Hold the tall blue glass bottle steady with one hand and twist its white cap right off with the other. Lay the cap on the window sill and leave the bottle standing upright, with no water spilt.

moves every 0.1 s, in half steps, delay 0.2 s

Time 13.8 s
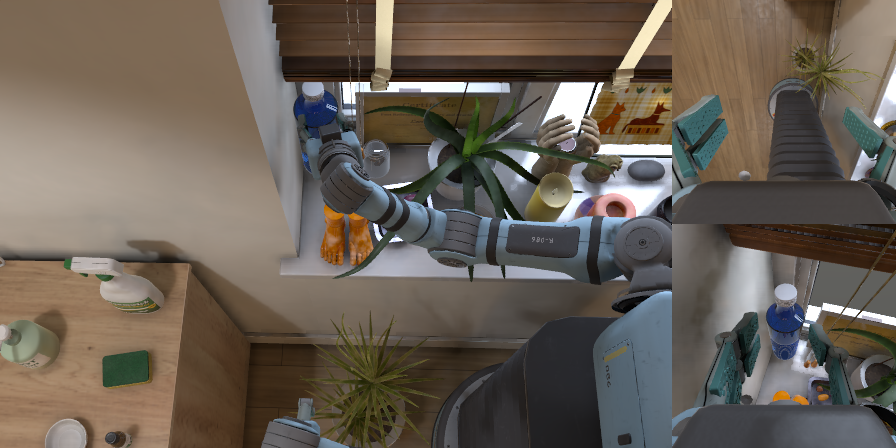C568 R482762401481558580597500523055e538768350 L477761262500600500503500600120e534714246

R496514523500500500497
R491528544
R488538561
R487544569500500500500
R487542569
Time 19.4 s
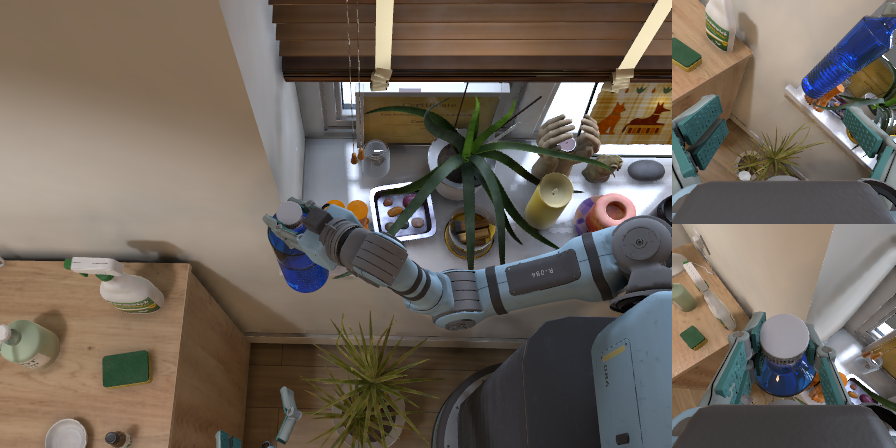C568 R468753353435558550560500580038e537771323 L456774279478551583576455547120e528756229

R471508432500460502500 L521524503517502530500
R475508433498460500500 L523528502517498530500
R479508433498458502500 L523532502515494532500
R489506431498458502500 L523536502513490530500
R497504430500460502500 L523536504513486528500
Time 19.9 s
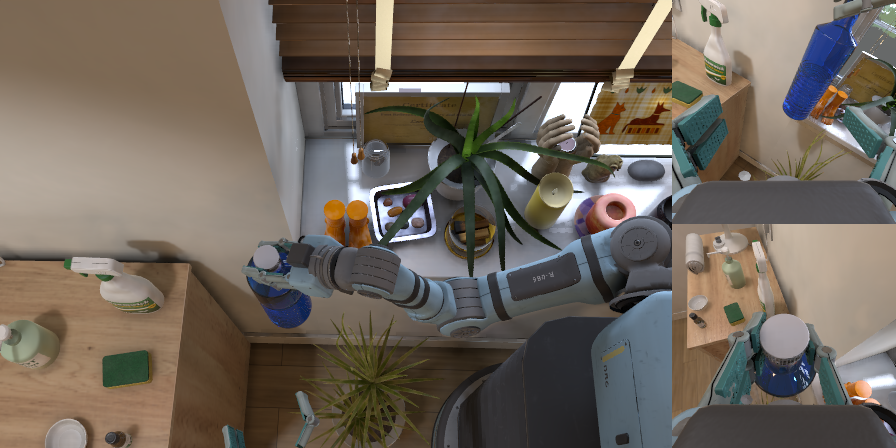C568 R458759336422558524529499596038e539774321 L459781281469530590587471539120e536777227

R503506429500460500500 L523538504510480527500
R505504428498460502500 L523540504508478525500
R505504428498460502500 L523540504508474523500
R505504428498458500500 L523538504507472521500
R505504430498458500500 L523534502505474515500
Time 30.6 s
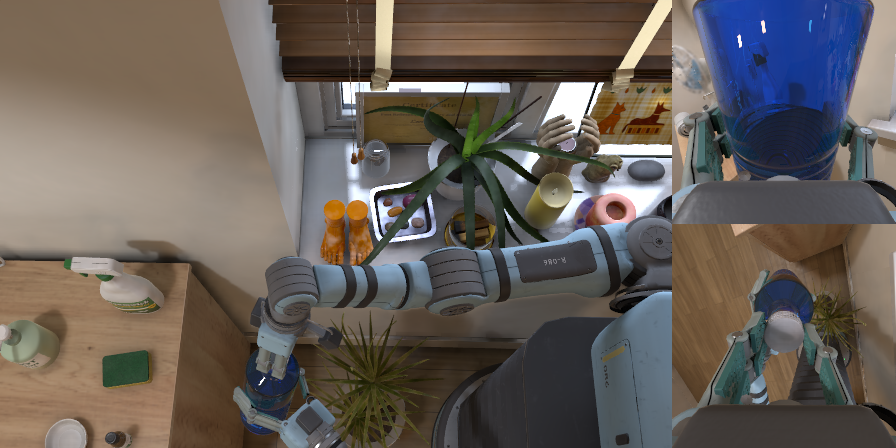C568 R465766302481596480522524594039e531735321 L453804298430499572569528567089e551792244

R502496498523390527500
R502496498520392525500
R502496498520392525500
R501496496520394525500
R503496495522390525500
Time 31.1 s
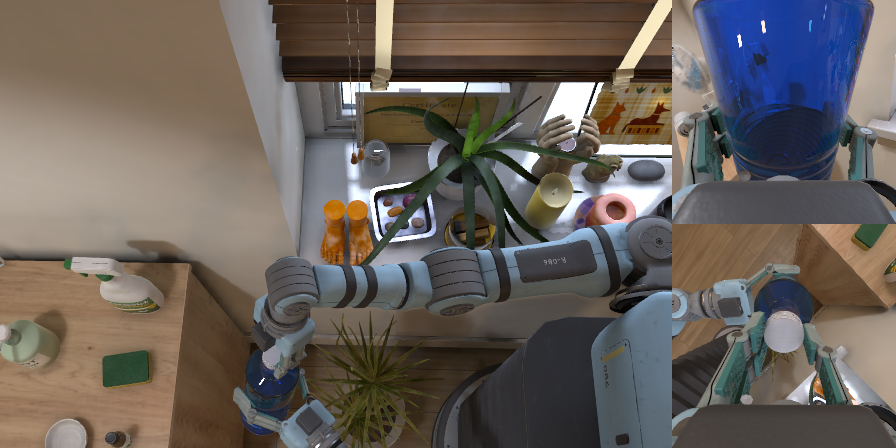C568 R464766302480596481429500571039e531735321 L453804297430499572569528567089e551792244

R503496495522390525500
R503496495520392525500
R504496497520394523500
R504496497522390523500
R506496497522390525500
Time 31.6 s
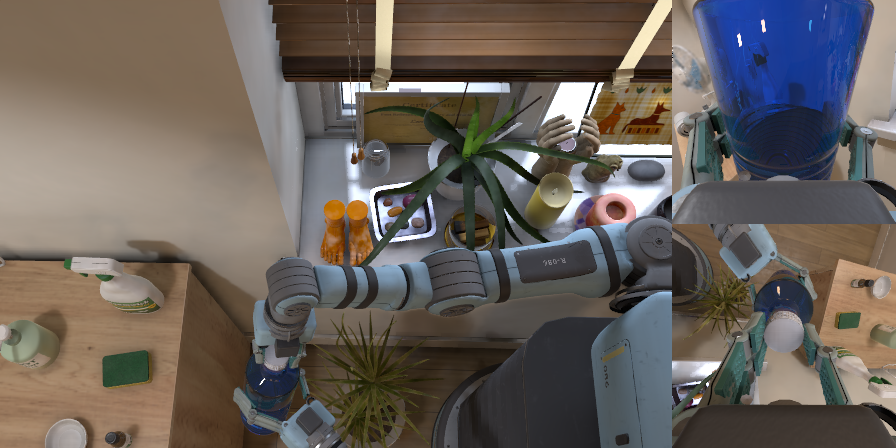C568 R464766302479596481406475477039e531735321 L453804297430499572569528567089e551792244

R506496497522392525500
R506496497522392523500
R506496497520400521514
R506496497512436514500
R504498499
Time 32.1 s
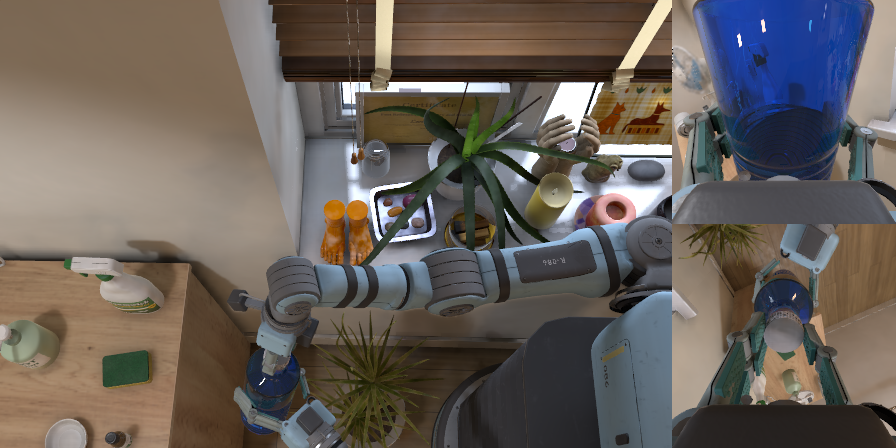C568 R464766302479596480475475407040e531736321 L453804298430499572569528567089e551792244

R504498499500496502500
R506496499498508498500
R506496499490546491500
R504496499483584483500
R506498499476604480500
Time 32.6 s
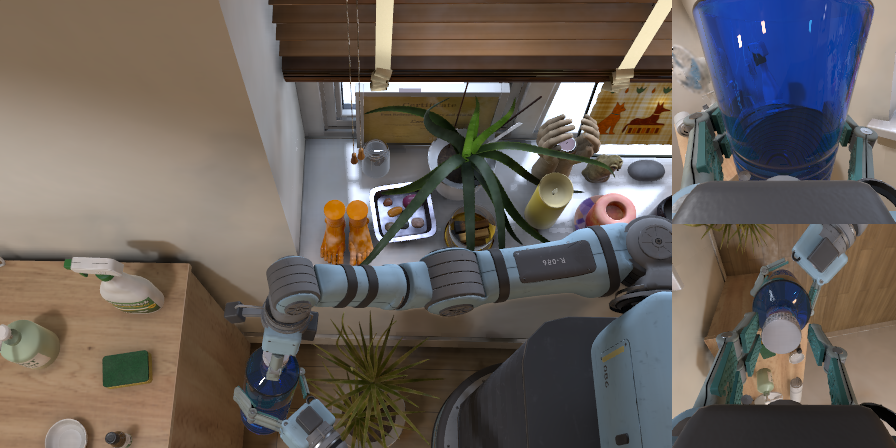C568 R464766301479596480488477403053e531736321 L453804298430499572569528567089e551792244

R506498501476608478500
R506498501476608478500
R504496499478600479500
R506498499486562488500
R506498499495522497500
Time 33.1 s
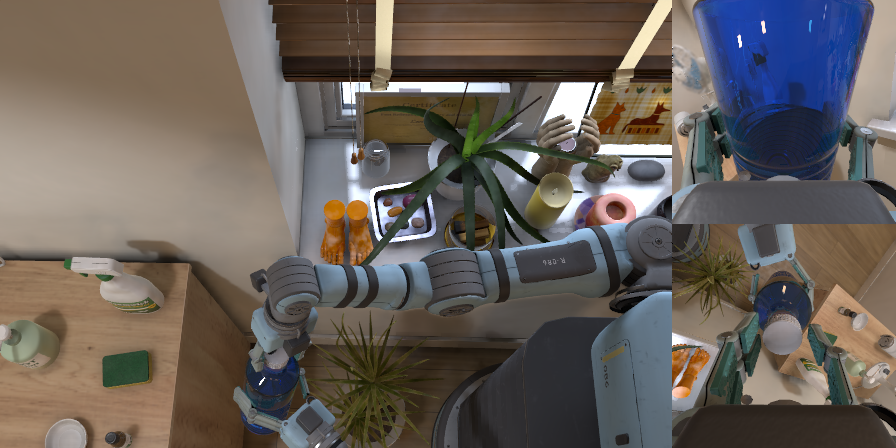C568 R464766301479596480412472460053e531736321 L453804298430499572569528567089e551792244

hold
R506496499500500500460
R506496499500500500460
R504496499500500500460
R504496499500498500460
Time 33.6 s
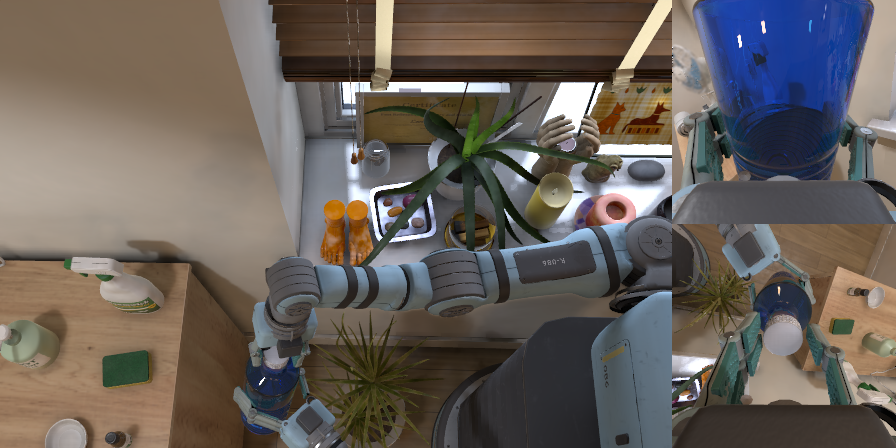C568 R464766301479596480406475479044e531736321 L453804298430499572569528567089e551792244

R506496501501492504500
R506496501510456511500
R506494499519416517500
R506492499524396522500
R506492501524394524500
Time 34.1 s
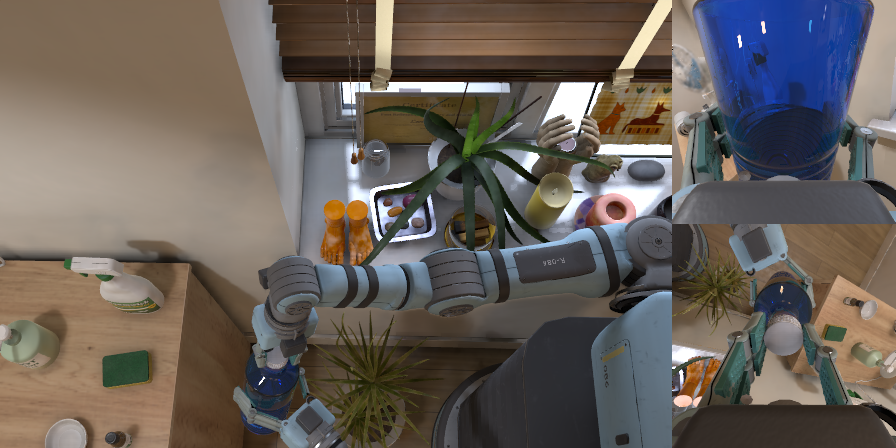C568 R464766301479596480414472457039e531736321 L453804298430500572569528567089e551792244

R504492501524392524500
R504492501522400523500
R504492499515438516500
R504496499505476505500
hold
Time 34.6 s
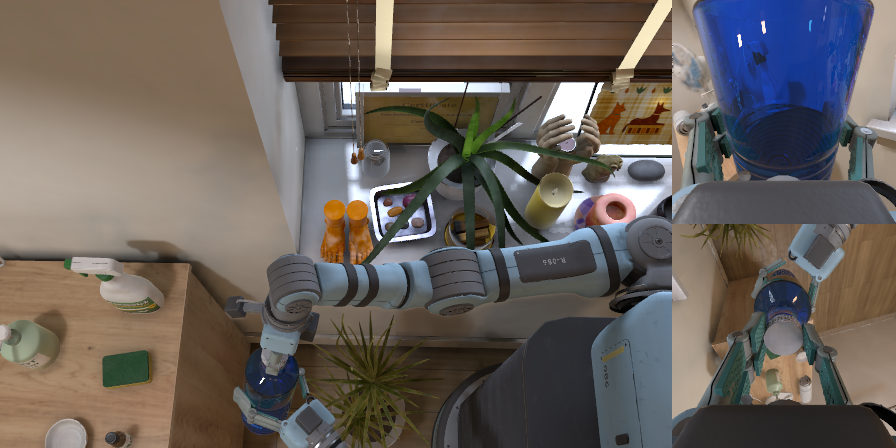C568 R464765302479596480490477403039e531735321 L453804298430500572569528567089e551792244

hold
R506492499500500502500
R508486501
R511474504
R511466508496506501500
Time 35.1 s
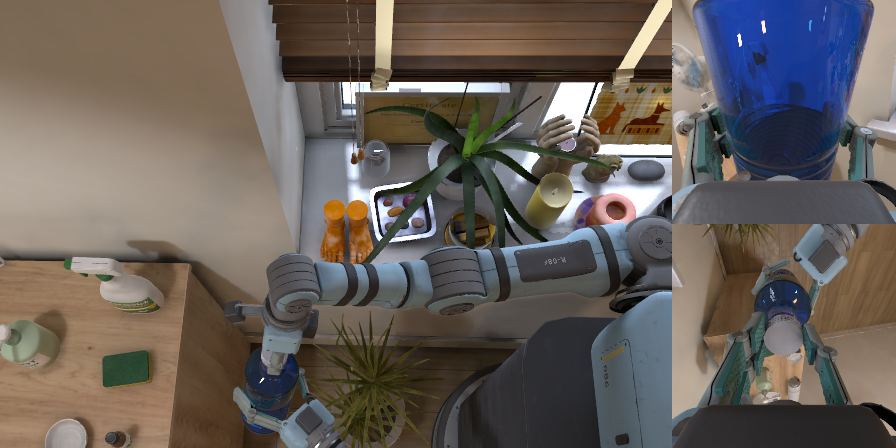C568 R464764302479596480495478403039e531735321 L453804298430500572569527567089e551792244

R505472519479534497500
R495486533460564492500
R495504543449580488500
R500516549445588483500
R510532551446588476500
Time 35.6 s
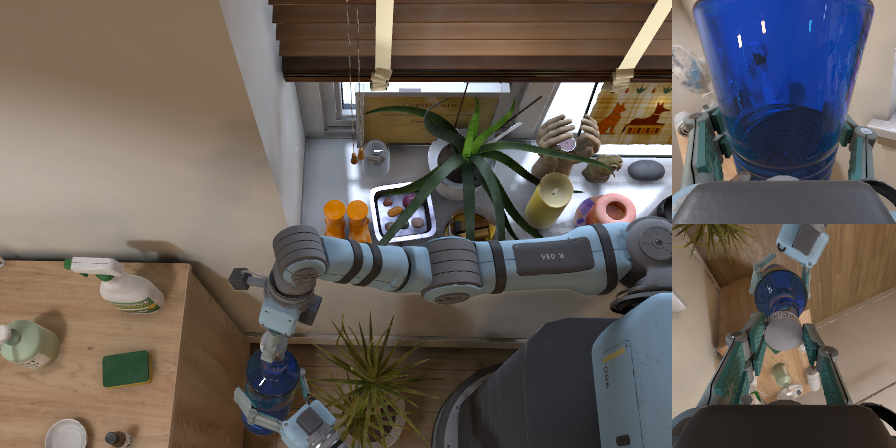C568 R464759308472590467457458420041e530741329 L453804297430499572569528567089e551792244

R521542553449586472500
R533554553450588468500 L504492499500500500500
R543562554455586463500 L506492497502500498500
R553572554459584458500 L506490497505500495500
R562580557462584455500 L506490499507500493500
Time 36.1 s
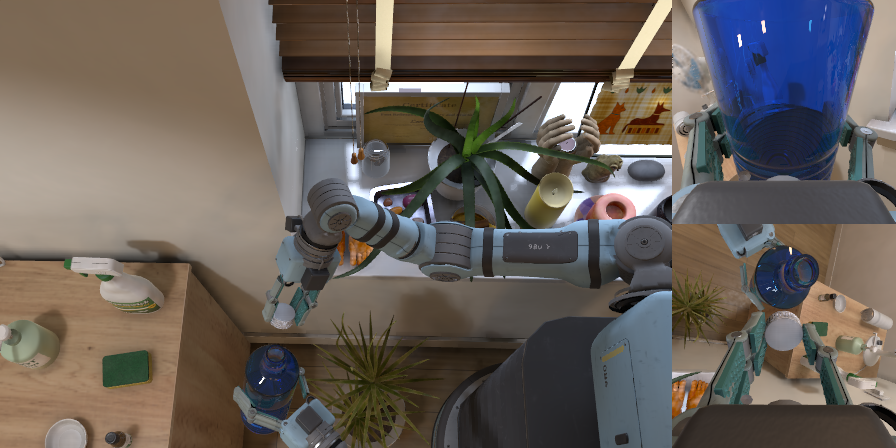C568 R468769321461580455412453492040e534761341 L453804298430499572569527567089e551792244

R568586558468584454500 L506490501507500491500
R572586557475580456500 L506488499509500490500
R578586554477582455500 L504486497509500490500
R582586554481582457500 L504488497509500490500
R582586554485580458500 L506488499509500492500
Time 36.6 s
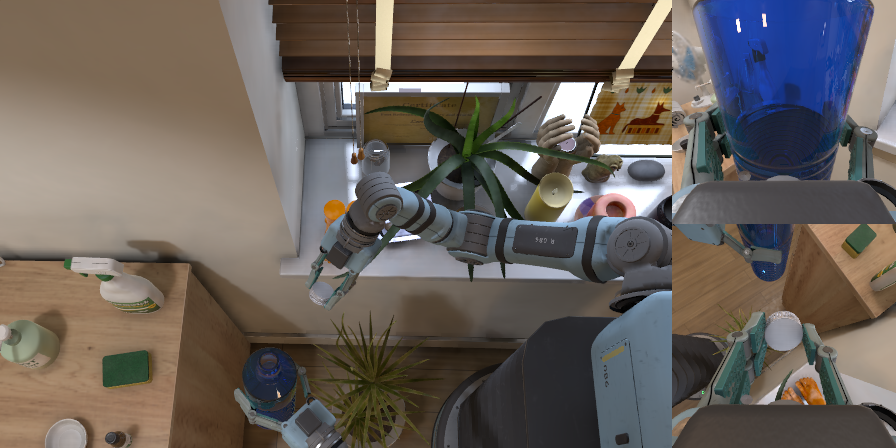C568 R484791336459583462427495568039e549783355 L453803297431500572571515569089e552793244

R582584554489578459500 L506488499509500492500
R582584554494578461500 L506490499509500490500
R582584554496578462500 L504490497507498493500
R582584554498580464500 L504492497503498495500
R582582554500580465500 L504492499502500498500
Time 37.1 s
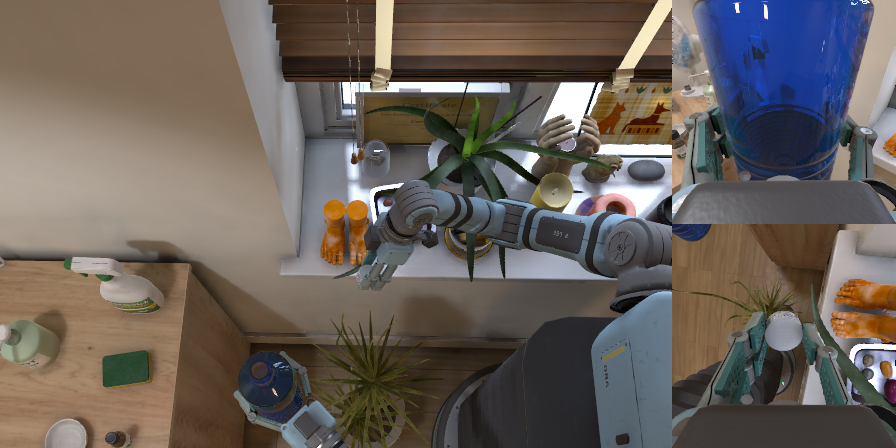C568 R506816352470594481503520598039e573797367 L454801297430500572572502570089e553793244

R581580552503578469500
R579578552506576473500 L504494499500500500500
R572574547508572476500
R561562539509562480500
R545546527508546487500
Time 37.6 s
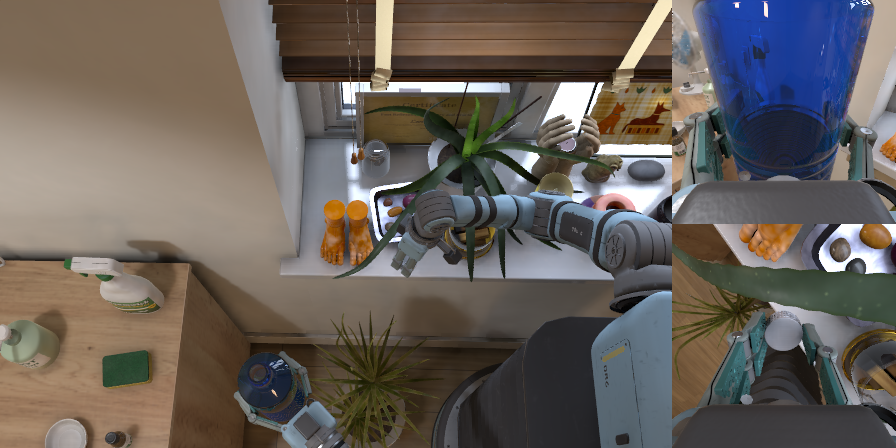C568 R524836364487599497566511575039e587800372 L454801297430500572572500570089e553794244

R536538521507534491500
R522528511503518495500 L502494500
R509520505
R502512502500500500500
R502514502
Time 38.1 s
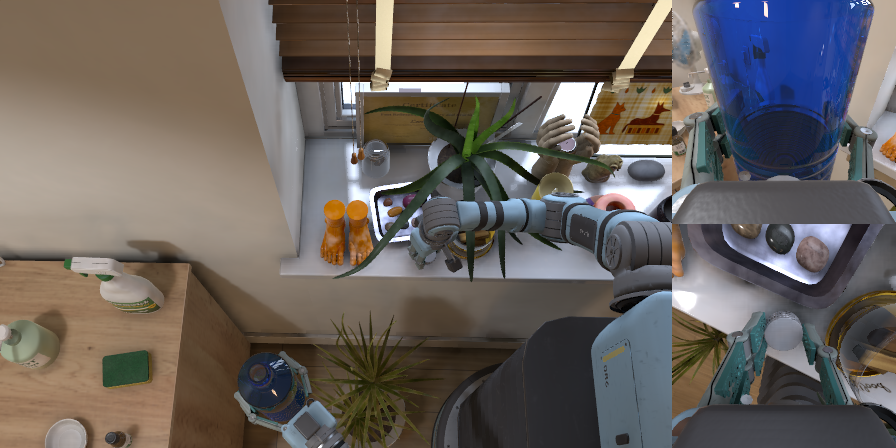C568 R533847370497600504587500550039e594802371 L454801297430500572572500570089e553794244

hold
hold
hold
R504506501
R504498501500500502515
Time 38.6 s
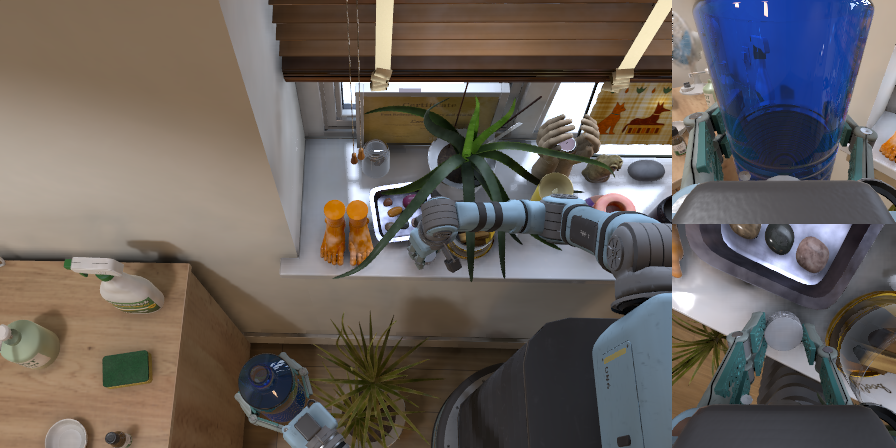C568 R533847370498600505587499550039e593802371 L454801297430500572572500570089e553794244

hold
hold
hold
R504494497
R504490497
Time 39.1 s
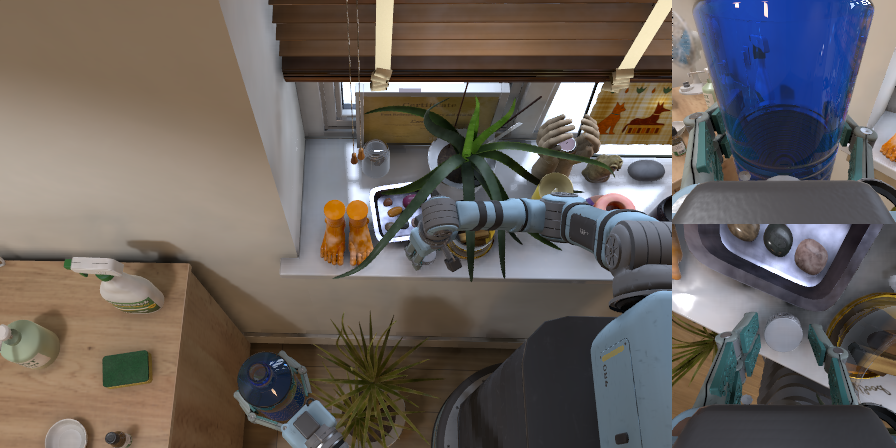C568 R533847371498600505587500550054e594802371 L454801297430500572572500570089e553794244

R502484498
R502472498
R499458494498498500500
R481452483497488507500
R461452470496476515500
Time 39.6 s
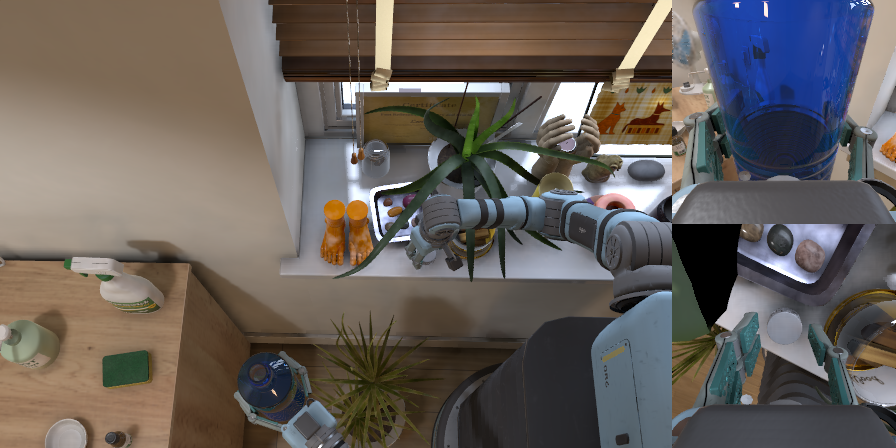C568 R533843370497600505587500550054e593801372 L454801297430500572572500570089e553794244

R451454459497470519500
R446454456497468521500
R444452456497468521500
R446450454497468521500
R448452454498470523500
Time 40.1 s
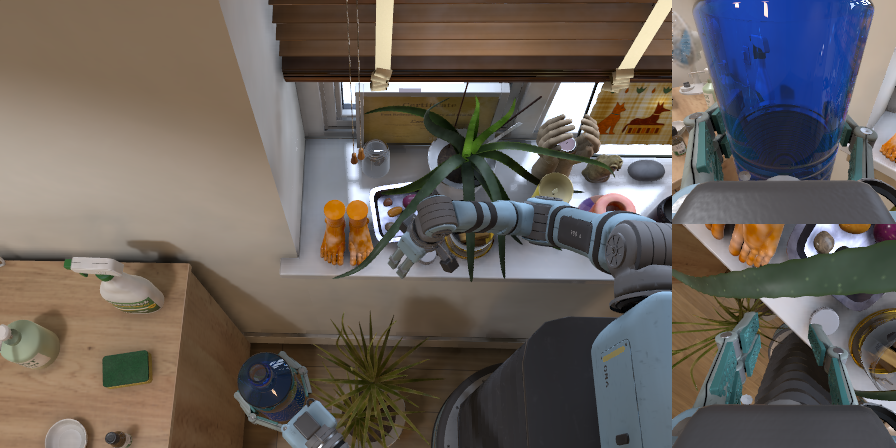C568 R521831361483599500572513569054e586801369 L454801297430500572572500570089e553794244

R448450452498470523500
R448450452498470523500
R449448449498470523500
R451448449500470522500
R451446449500470522503
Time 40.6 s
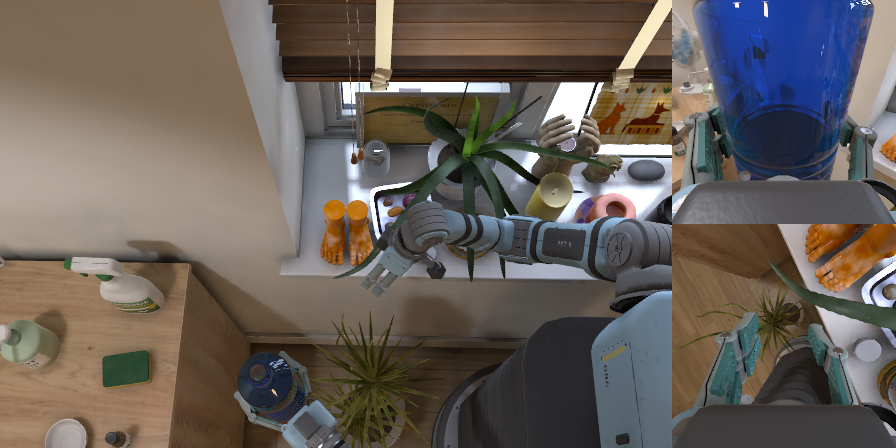C568 R504816347464593490543526586054e572801358 L454801297430500572572500570089e553794244

R453444449499468520500
R453440447502468522503
R455440445502470522500
R456440442504470522500
R458438442504470524500
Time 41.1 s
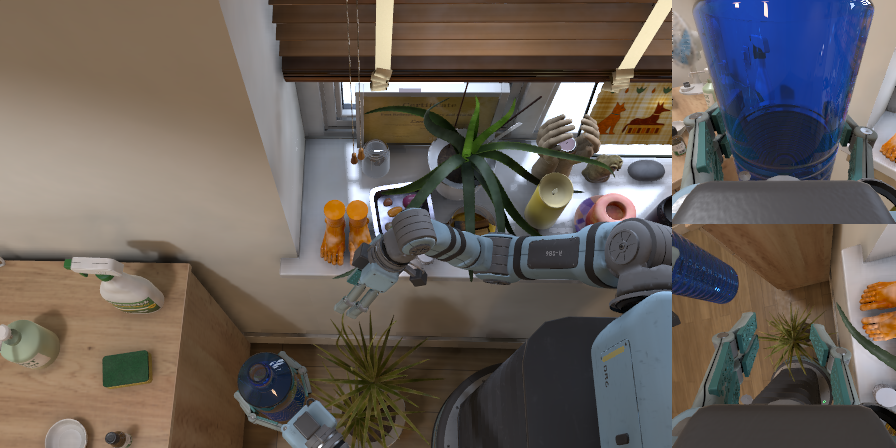C568 R492803335453586480514530594059e562798350 L454801297430500572572500570089e553794244

R460436442504470524503
R462436441504470522500
R464436441506470523500
R464434439506470525500
R466434439508472523500
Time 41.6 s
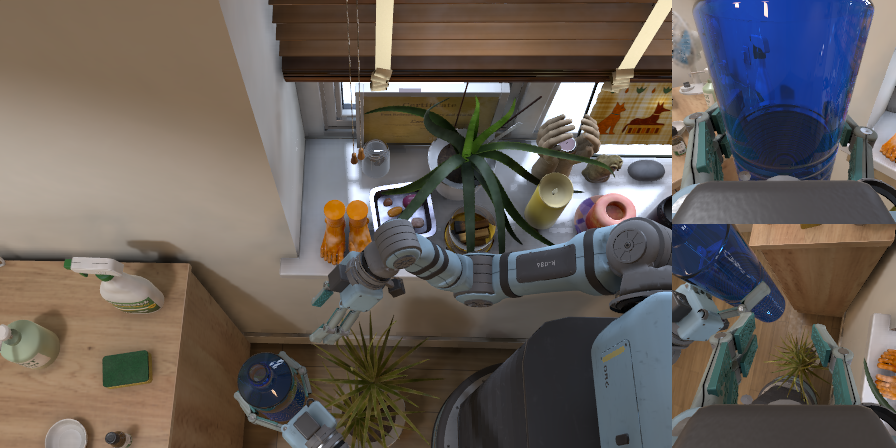C568 R480787319445577469482526595062e550790338 L454801297430500572572500570089e553794244

R470432438508472523500
R470434440508472525500
R468442442508476523500
R467452445507480521500
R462478455504490513500
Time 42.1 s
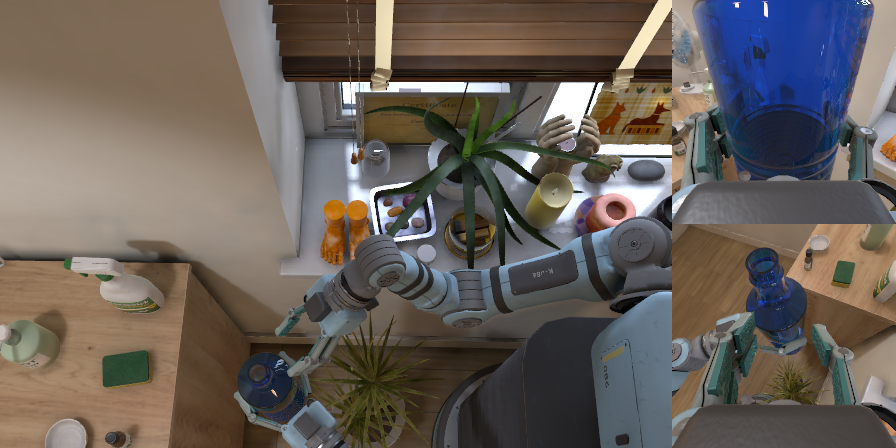C568 R469770303439568459453511588062e542780327 L454801297430500572572500570089e553794244

R460504466
R463514474
R472512480
R484508488
R495504495
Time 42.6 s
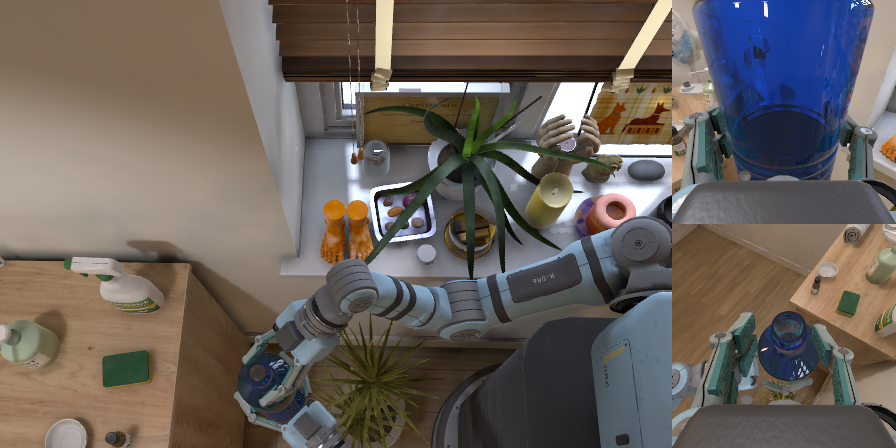C568 R458768293438566457447505584062e538772320 L454801297430500572572500570089e553794244

R500500498
hold
hold
R506498501500500500460
R506498501500500500460
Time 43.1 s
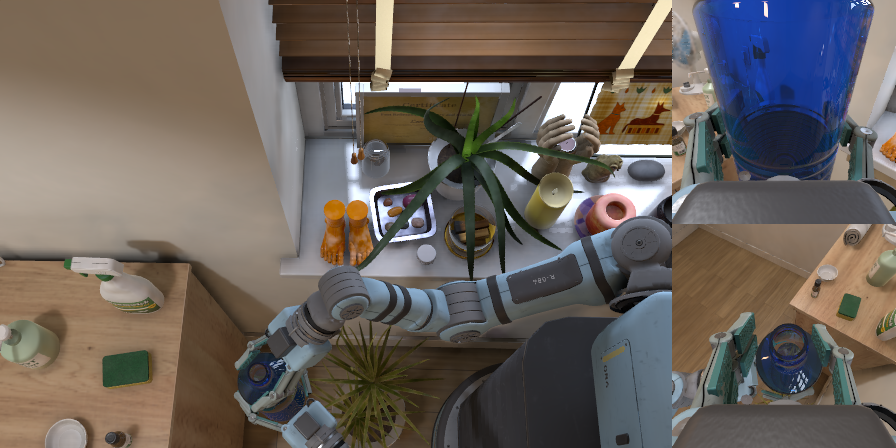C568 R456769291437565457447505585062e538771319 L454801297430500572572500570089e553794244

R504498501500500500460
R504498499500500500460
R506498497500500500466
hold
hold
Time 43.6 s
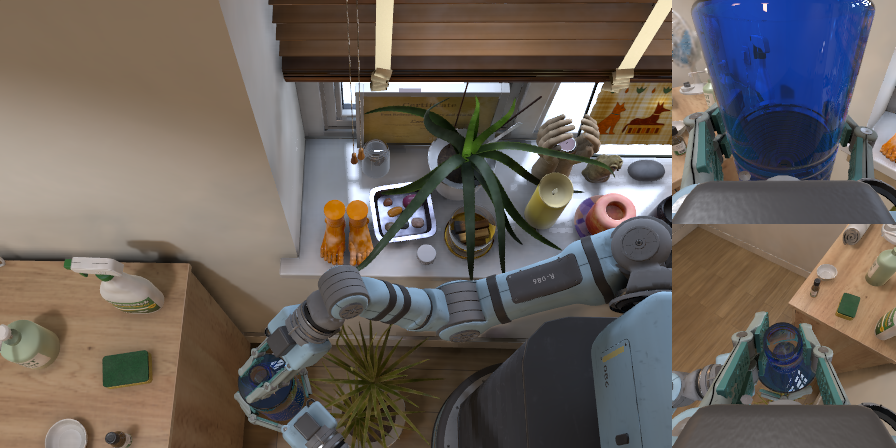C568 R456769292437565458447505585032e538771319 L454801297430499572572500570089e553794244

hold
L504496499500500500500
hold
hold
hold
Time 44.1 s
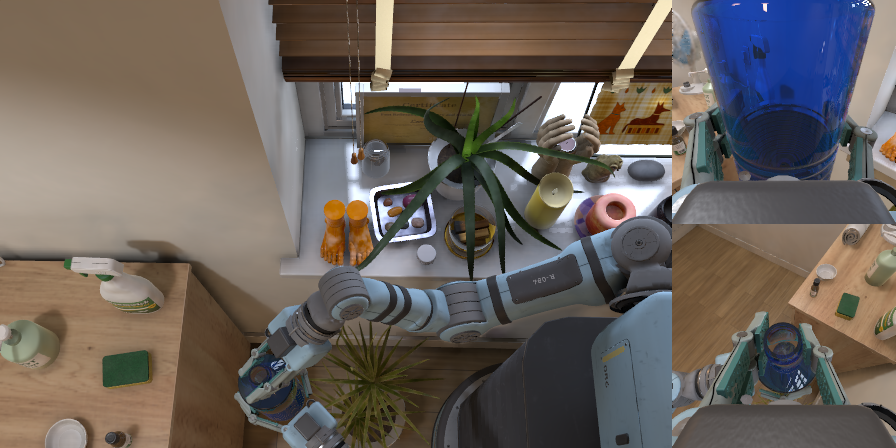C568 R456769292437565458447504585032e538771319 L454802297430500572572500570089e553794244

L504496499
hold
hold
hold
hold
